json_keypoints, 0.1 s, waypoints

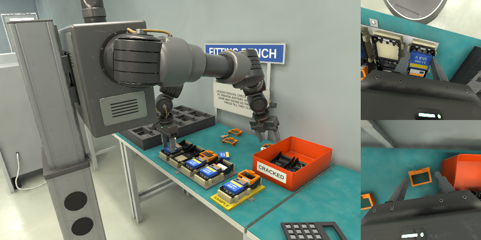R 699 -65 53, 36 -4 -93, 32 -93 16, 71. L 305 154 52, 1 0 -100, -11 99 0, 52. Base. Camera -121 -793 553, 44 83 -34, 87 -49 -8
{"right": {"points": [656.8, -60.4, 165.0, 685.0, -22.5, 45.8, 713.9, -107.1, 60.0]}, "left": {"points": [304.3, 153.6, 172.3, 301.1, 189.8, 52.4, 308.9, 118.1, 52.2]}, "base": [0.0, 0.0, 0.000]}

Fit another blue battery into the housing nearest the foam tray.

{"right": {"points": [657.0, -60.1, 165.2, 684.8, -21.8, 45.8, 714.2, -106.9, 60.2]}, "left": {"points": [305.2, 153.4, 162.4, 301.7, 184.9, 42.6, 308.8, 123.1, 42.3]}, "base": [0.0, 0.0, -0.001]}
